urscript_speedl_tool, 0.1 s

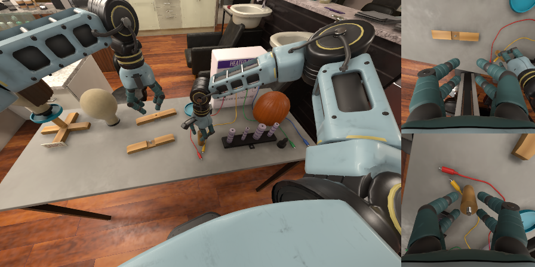R 3 480 359, 0 100 0, -67 0 74, 32, tips 19 -24 131, 19 24 131, -19 24 131, -19 -24 131. L -168 296 337, 0 100 0, 92 0 38, 28, tips 19 22 131, 19 -22 131, -19 -22 131, -19 22 131. Base. Camera 568, 0 80 60, 100 0 0

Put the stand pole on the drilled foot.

speedl(in_tool([0.000, 0.000, 0.000, 0.00, 0.00, 0.00]), a=5) # right
rq_move(181) # right
set_thumb([0.000, 0.000, 0.000]) # right
set_index([0.000, 0.000, 0.000]) # right
set_middle([0.000, 0.000, 0.000]) # right
set_ring([0.000, 0.000, 0.000]) # right
speedl(in_tool([0.000, 0.000, 0.000, 0.00, 0.00, 0.00]), a=5) # left
rq_move(190) # left
set_thumb([0.000, 0.000, 0.000]) # left
set_index([0.000, 0.000, 0.000]) # left
set_middle([0.000, 0.000, 0.000]) # left
set_ring([0.000, 0.000, 0.000]) # left
set_base([0.000, 0.000, 0.00])
